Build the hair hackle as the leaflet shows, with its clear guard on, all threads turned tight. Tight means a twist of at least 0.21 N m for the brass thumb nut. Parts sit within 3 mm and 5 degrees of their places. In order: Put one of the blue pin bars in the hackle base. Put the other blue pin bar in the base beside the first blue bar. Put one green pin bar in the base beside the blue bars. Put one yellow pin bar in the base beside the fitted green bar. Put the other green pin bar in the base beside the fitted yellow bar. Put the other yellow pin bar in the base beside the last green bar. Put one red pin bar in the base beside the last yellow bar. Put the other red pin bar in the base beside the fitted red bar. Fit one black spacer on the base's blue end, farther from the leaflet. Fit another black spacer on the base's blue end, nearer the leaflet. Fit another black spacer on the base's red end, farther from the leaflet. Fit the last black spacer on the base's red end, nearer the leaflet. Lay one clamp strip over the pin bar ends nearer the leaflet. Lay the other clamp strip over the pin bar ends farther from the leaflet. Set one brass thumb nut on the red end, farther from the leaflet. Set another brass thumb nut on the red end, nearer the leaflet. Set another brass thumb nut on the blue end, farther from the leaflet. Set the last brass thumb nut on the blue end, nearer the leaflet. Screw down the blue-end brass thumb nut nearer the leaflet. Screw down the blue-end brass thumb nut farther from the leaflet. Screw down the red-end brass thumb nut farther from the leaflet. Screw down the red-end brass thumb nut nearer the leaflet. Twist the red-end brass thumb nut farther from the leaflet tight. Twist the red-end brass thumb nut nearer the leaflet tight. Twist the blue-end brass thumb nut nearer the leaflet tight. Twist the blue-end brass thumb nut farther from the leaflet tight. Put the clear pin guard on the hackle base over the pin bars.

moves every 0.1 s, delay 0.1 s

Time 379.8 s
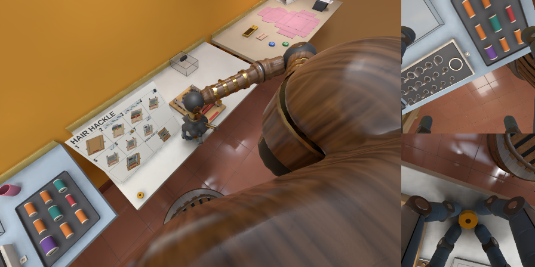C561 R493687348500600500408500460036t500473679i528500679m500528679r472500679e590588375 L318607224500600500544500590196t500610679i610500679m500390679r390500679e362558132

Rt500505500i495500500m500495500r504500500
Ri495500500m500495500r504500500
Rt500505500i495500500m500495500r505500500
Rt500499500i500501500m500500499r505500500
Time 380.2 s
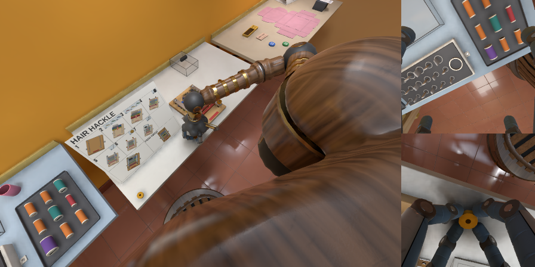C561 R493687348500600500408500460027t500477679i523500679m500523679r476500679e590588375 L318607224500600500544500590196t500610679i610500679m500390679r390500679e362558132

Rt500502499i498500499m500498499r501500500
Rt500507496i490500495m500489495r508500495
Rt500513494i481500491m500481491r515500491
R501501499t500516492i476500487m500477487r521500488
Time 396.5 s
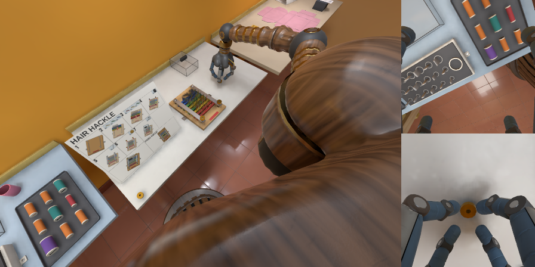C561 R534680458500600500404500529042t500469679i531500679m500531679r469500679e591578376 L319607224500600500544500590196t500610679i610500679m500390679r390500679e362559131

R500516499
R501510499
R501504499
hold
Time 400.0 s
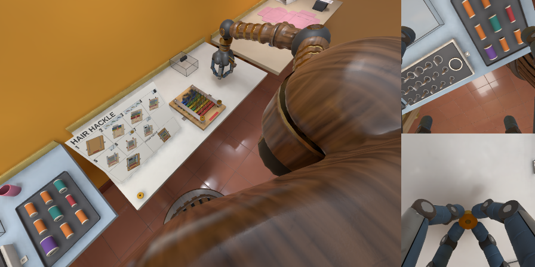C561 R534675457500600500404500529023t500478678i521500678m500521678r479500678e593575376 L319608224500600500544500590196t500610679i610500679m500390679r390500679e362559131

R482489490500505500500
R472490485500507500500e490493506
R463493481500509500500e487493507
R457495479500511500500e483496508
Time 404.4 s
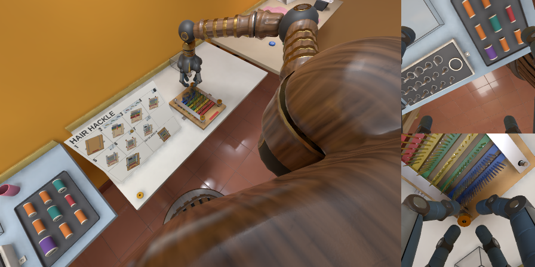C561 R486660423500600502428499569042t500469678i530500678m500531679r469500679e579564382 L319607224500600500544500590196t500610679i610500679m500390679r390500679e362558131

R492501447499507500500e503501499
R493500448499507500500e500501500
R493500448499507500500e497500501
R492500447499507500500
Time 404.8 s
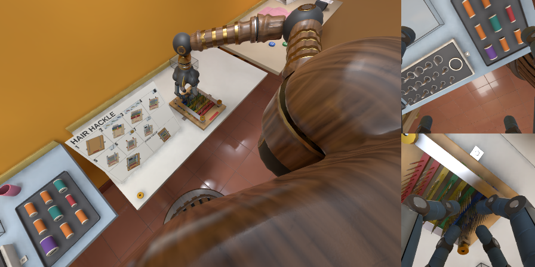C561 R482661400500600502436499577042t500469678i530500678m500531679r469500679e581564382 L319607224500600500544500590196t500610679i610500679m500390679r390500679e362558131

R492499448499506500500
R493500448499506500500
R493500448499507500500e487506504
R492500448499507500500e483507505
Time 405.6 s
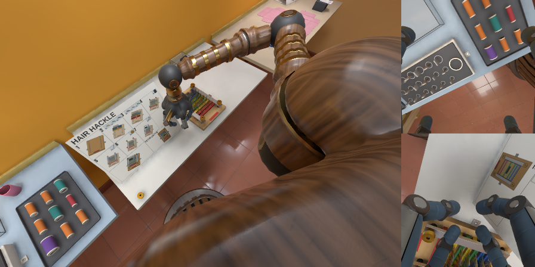C561 R474662353500600501453499588042t500469678i530500678m500531679r469500679e570569385 L319608224500600500544500590196t500610679i610500679m500390679r390500679e362559132

R483499451499507500500e458513506
R480500452499507500500
R477500453499506501500
R475500454499506501500e446517498
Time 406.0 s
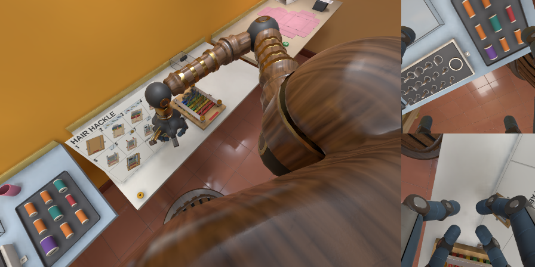C561 R466661331501600501463499593042t500469678i530500678m500531679r469500679e552575387 L319607224500600500544500590196t500610679i610500679m500390679r390500679e362558132

R475499454500507500500e440514495
R475499454500507500500e441516491
R475500455499506501500e445517487
R475500455499506501500e445514484
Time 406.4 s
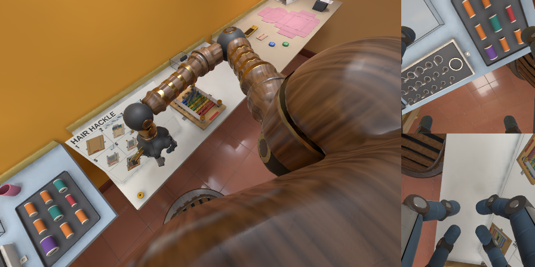C561 R454661311501600501473499596042t500469678i530500678m500531679r469500679e526583385 L319608224500600500544500590196t500610679i610500679m500390679r390500679e363558132

R475499455500507501500e443512480
R475499454500507500500e445514477
R475500454499507501500e449513474
R476501455499506501500e451510471
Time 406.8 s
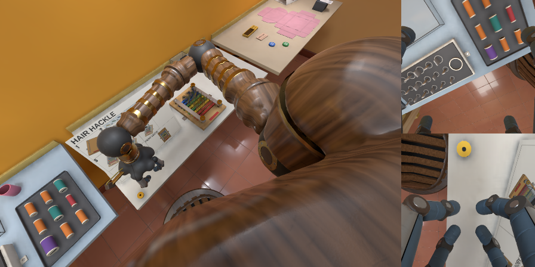C561 R442661291501600501484499599042t500469678i530500678m500531679r469500679e500589376 L319608224500600500544500590196t500610679i610500679m500390679r390500679e363558132

R477509459500506501500
R481518465500505501500
R490527479499503501500
R498532493e500516493
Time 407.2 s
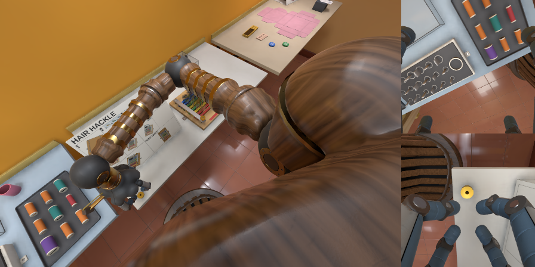C561 R432666273501600501493499600042t500469678i530500678m500531679r469500679e481595363 L319608225500600500544500590196t500610679i610500679m500390679r390500679e363558132

R501526500
R502516501
R502508501
hold
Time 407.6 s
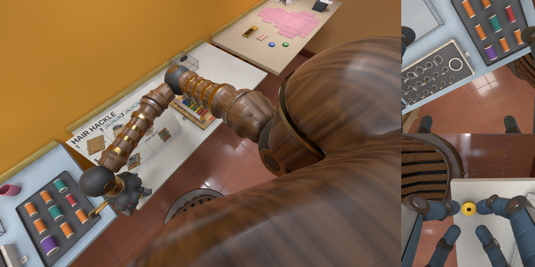C561 R431677270500600500494500600042t500469678i530500678m500531679r469500679e481601361 L319608225500600500544500590196t500610679i610500679m500390679r390500679e363558132

hold
hold
hold
hold
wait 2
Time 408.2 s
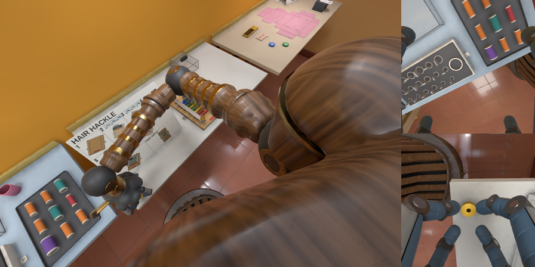C561 R431678271500600500494500600042t500469678i530500678m500531679r469500679e482601361 L319608225500600500544500590196t500610679i610500679m500390679r390500679e363558132

hold
R502505501
R502511502
R502517501
R502519500e501508497
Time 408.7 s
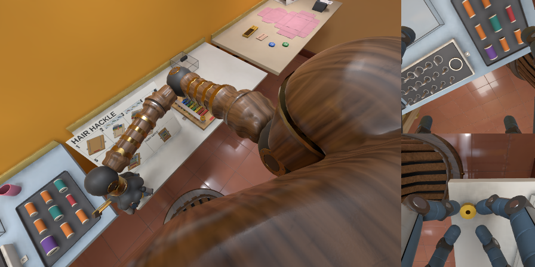C561 R431681271500600500494500600042t500469678i530500678m500531679r469500679e483602361 L319608225500600500544500590196t500610679i610500679m500390679r390500679e363558132

R502515500e500505498
R501510500
hold
hold
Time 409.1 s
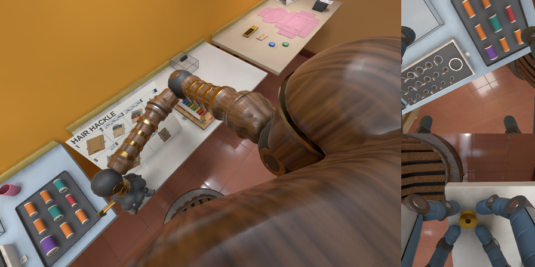C561 R431687271500600500494500600042t500470678i530500678m500531678r469500678e484605361 L319607225500600500544500590196t500610679i610500679m500390679r390500679e363558132

hold
Rt500504500i496500500m500496500r504500500
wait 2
Rt500504500i496500500m500496500r504500500
Ri496500500m500496500r504500500
Rt500504500r504500500
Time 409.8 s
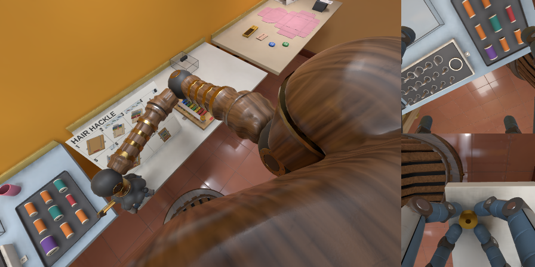C561 R431687271500600500494500600033t500474678i526500678m500527678r473500678e484605361 L319607225500600500544500590196t500610679i610500679m500390679r390500679e363558132

Rt500504500i496500500m500496500r504500500
Rt500504500i496500500m500496500r504500500
Rt500500499i499500500m500499500r501500500
Rt500505496i491500495m500491495r509500495
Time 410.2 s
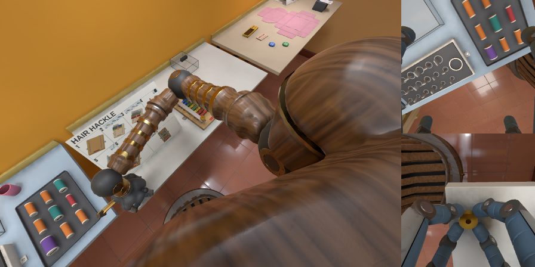C561 R431687271500600500494500600027t500478679i523500679m500524679r477500679e484605361 L319607225500600500544500590196t500610679i610500679m500390679r390500679e363558132

Rt500511493i483500490m500484490r516500490
Rt500515493i479500488m500479488r521500488
Rm500481489
Rt500513493r519500489
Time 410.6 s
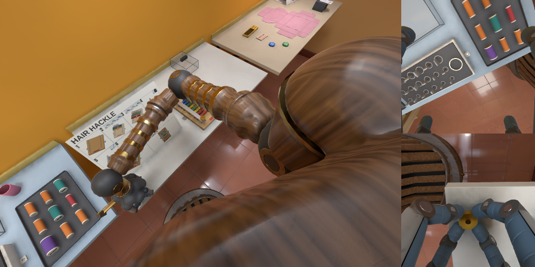C561 R431687271500600500494500600024t500478678i522499678m500522677r479500678e484605361 L319607225500600500544500590196t500610679i610500679m500390679r390500679e363558132

Ri480501489
Rm499481490
R501500500
hold
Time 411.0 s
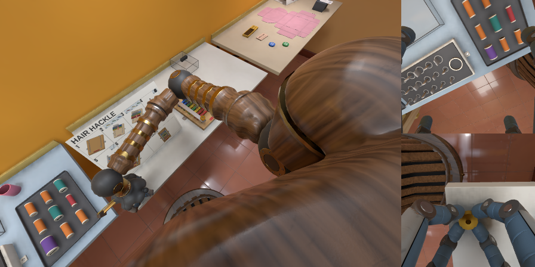C561 R431687271500600500494500600023t500479678i522499678m501522677r479500677e484605361 L319607225500600500544500590196t500610679i610500679m500390679r390500679e363558132

R501499500
R501496500
R501492500
R502487500
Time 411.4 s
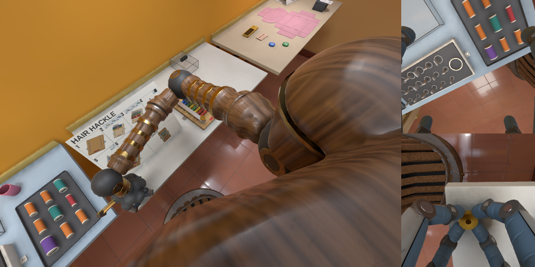C561 R431687271500600500494500600023t500479678i522500678m500522678r479500677e484605361 L319607225500600500544500590196t500610679i610500679m500390679r390500679e363558132

R502483499
R501480500e494489500
R501479500e494487501
R501484499
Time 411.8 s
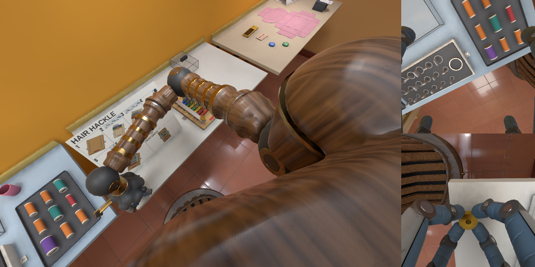C561 R431680271500600500494500600023t500479678i522500678m500522678r479500677e483602362 L319607225500600500544500590196t500610679i610500679m500390679r390500679e363558132

R501490500r519498489
R501495500
R501498500
hold
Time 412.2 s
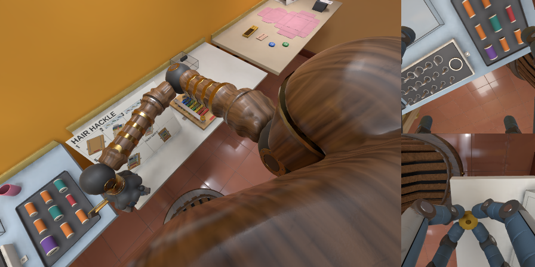C561 R431675271500600500494500600023t500479678i522500678m500522678r479500677e482600362 L319608225500600500544500590196t500610679i610500679m500390679r390500679e363558132

hold
R501493500
R502484500
R504474503500499500500
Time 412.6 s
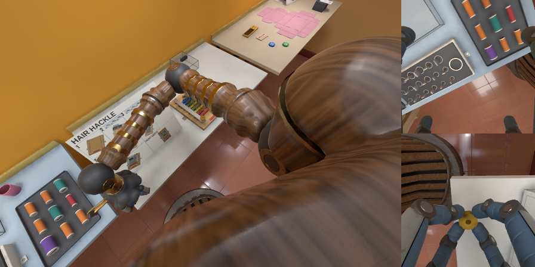C561 R431673271500600500494500600023t500479678i522500678m500522678r479500677e482599362 L319608225500600500544500590196t500610679i610500679m500390679r390500679e363558132

R506469508500498500500e502481509
R513476524501496500500e517481519
R521487538500494500500e535486526
R525495545500493500500e545487529
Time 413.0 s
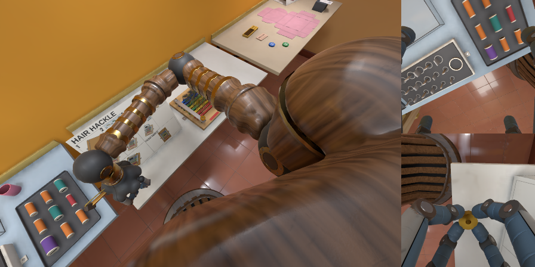C561 R436662279500600500489500599023t500479678i521500678m500522678r479499677e486592368 L319608225500600500544499590196t500610679i610500679m500390679r390500679e363558132

R526498547500493500500e550489527
R525499547500493499500r519500490e551489524
R524500545500493499500e550487520
R524499545501493500500e551485517
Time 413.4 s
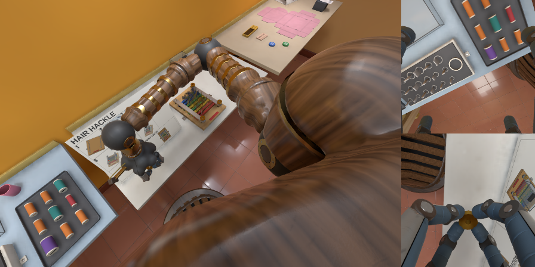C561 R446661300500600499478500598023t500479678i521500678m499522678r479499678e508587380 L319607224500600500544500590196t500610679i610500679m500390679r390500679e362558132

R525499546501493500500e553486514
R526500547500493499500e554485511
R525499546500492499500
R525499546501492500500
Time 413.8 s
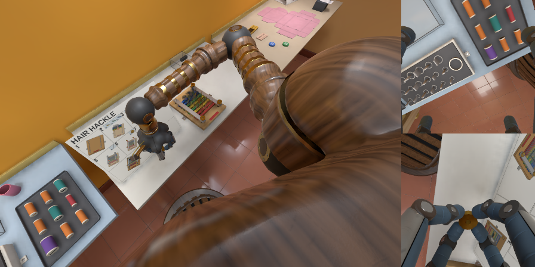C561 R457661320500600499467500594023t500479678i521500678m499522678r478499678e534581386 L319607224500600500544500590196t500610679i610500679m500390679r390500679e363559132

R525499546501493500500i481499489r519501489
R525499546500493500500e546483498
R525499546500493500500e544483496
R525499546501493500500e541486494
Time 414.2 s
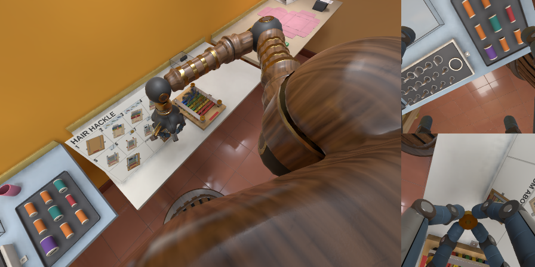C561 R467661341500600499456500590023t500479678i521500678m500522678r479499678e557574387 L319607224500600500544500590196t500610679i610500679m500390679r390500679e362559132

R525499546501493500500e539486493
R525499546501493500500e536486492
R524499546501493500500e532489491
R523499547501493499500e527490492
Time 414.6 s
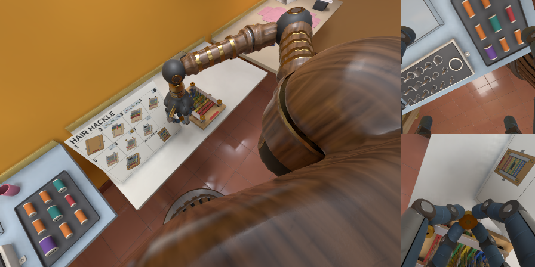C561 R478660362499600500446500584023t500479678i521500678m500522678r479499678e576567384 L319607224500600500544500590196t500610679i610500679m500390679r390500679e362558132

R519500547500492499500e519492493
R507500548500491500500e505495498
R494499549501491500500e492498503
R479500543501492500500e476502509
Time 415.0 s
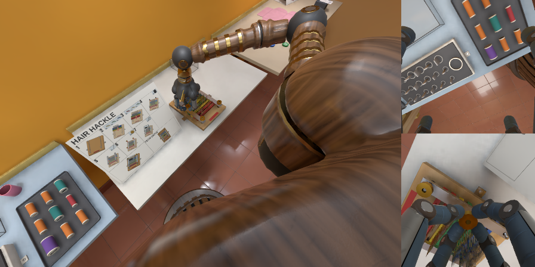C561 R483662384500600500436500577023t500479678i521500678m500522678r479499678e584565381 L318608224500600500544500590196t500610679i610500679m500390679r390500679e362559132

R467499538501492500500e464501512
R462500534501492500500e458504512
R463501531501493500500e458505510
R474512522501495501500e469513506
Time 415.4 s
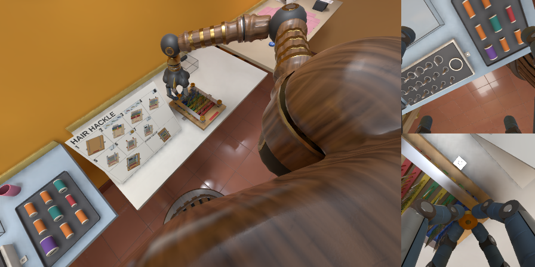C561 R469661401500600499427501568023t500479678i521500678m500522678r479499678e571565385 L319607224500600500544500590196t500610679i610500679m500390679r390500679e362558131

R485521512i481498489m501481489r519501490e479516503
R495520505501499501500e489513501
R499514500
R501506499
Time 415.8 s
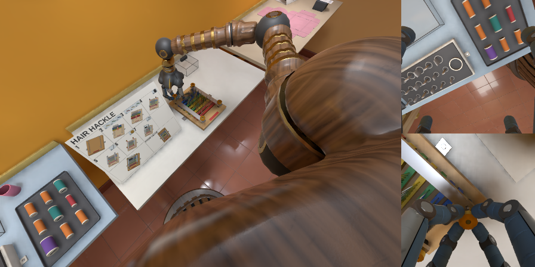C561 R462669406500600499424501565023t500479678i521499678m500522677r479500678e562571386 L319608224500600500544500590196t500610679i610500679m500390679r390500679e363559131

R501502498501500500500
hold
hold
R502502500
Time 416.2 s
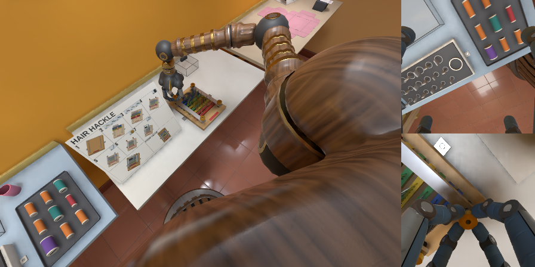C561 R462671406500600500424500565023t500479678i521499678m500521677r479500678e561572386 L319608224500600500544500590196t500610679i610500679m500390679r390500679e363559131

R502504500500500501500
R502505500
R502506500
R501505499
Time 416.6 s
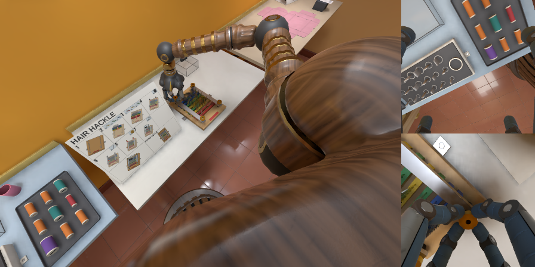C561 R463673406499600500424499565023t500479678i521499678m500521677r479500678e562573386 L319608224500600500544500590196t500610679i610500679m500390679r390500679e362559131

R501504499
R501502500i480500489
hold
hold
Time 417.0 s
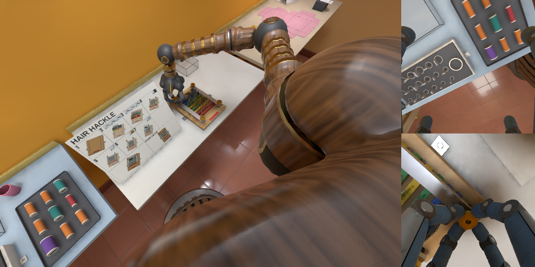C561 R462675406499600500424500565024t500479678i522499678m500522678r479500678e561575386 L319608224500600500544500590196t500610679i610500679m500390679r390500679e362559131

Rt500510495i485500492m499486493r514500493
Rt500503499i495500498m500495498r505500498
Rt500499500i501500500m500501500r499500500
Rt500499500i501500500m500501500r499500500
Rt500498499i501500499m500502499r498500499
Rt500498499i502500499m500502499r498500499
Rt500495500i505500500m500505500r494500500
Rt500494501i506501501m500506501r494500501
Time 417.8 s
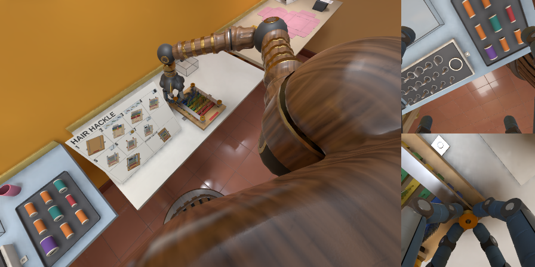C561 R462674406499600500424499565030t500475678i525499678m501524677r476500677e561574386 L319608224500600500544500590196t500610679i610500679m500390679r390500679e362559131

Rr495500501
Rr497500501
hold
Ri501500500
Rm499501500
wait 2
